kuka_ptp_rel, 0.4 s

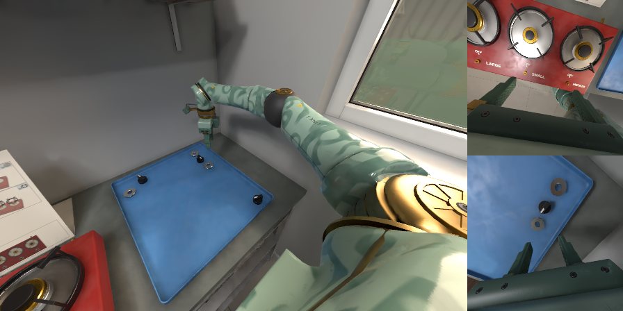R joints 99 34 -98 50 -117 103 -62, 624 -339 131, 0 1 -100, 72 -70 0, 52. L joints 158 73 -130 122 154 -121 86, 357 354 283, 0 0 -100, 0 -100 0, 110. Torso joints 333. Base. Head -41 40. Camera 132 -55 519, 58 -50 -64, -65 -76 0

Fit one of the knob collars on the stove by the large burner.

R: PTP_REL {A1 -5.87, A2 -1.25, A3 1.19, A4 -1.72, A5 0.52, A6 -6.21, A7 2.52}
L: PTP_REL {A1 0.06, A2 0.04, A3 -0.01, A4 0.06, A5 0.03, A6 -0.04, A7 0.05}
